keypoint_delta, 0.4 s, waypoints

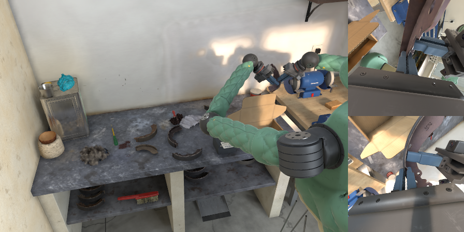R 606 792 1507, -49 76 42, -86 -50 -11, 7. L 575 808 1482, 75 61 -24, 49 -76 -42, 3. Base. Camera 1209, -2 57 82, 100 4 0

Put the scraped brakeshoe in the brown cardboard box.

R500500500494497500506504501 L499500499511482491489517510 B500500500
